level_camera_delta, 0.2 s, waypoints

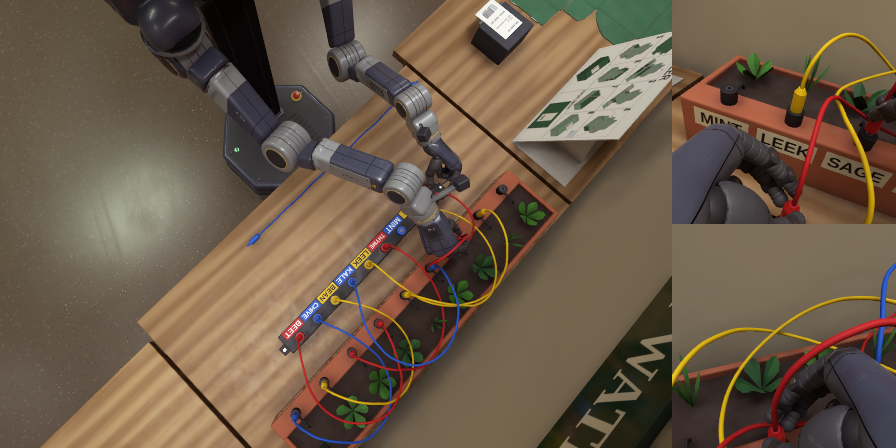R 307 933 159, 59 80 12, 21 0 -98, 10, tips 15 32 125, 24 56 126, 7 58 126, -10 41 66, -21 39 60. L 277 989 288, -13 69 -71, -98 0 17, 10, tips 15 -34 124, 24 -58 126, 7 -58 126, -10 -40 66, -21 -39 60. Base. Camera 1932, 2 98 20, 100 -2 0

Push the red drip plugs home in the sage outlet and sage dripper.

R500501499500500500496t500503499i500496500m500498500r500500500l500500499 L500501500500500500498t500501500i500506500m499499499r500500500l500500500 B500500500
